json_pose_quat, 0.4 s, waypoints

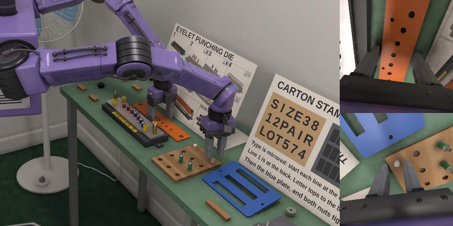R 631 -240 48, 0 0 -100, -100 -8 0, 30. L 539 46 14, 0 0 -100, 94 33 0, 65. Base. Camera 80 -1436 902, 28 83 -49, 96 -27 8
{"right": {"position": [0.631, -0.240, 0.048], "rotation": [0.000, -0.735, 0.678, 0.000], "gripper": 0.030}, "left": {"position": [0.539, 0.046, 0.014], "rotation": [0.000, -0.579, -0.816, 0.000], "gripper": 0.065}, "base": [0.000, 0.000, 0.000]}

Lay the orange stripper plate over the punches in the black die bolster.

{"right": {"rotation": [0.000, -0.735, 0.678, -0.001]}, "left": {"position": [0.539, 0.046, 0.013], "rotation": [0.000, -0.578, -0.816, 0.000], "gripper": 0.048}}
